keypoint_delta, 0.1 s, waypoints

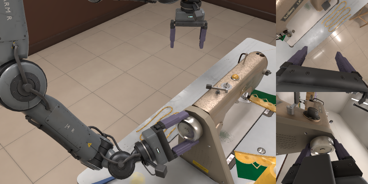R 135 550 480, 88 -20 43, -37 -86 35, 76. L 173 488 829, 0 99 -12, -100 1 8, 94. Base. Camera 1485, -1 65 76, 100 1 0

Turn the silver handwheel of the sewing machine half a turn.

R501499499507514494493484506 L500500499 B500500500
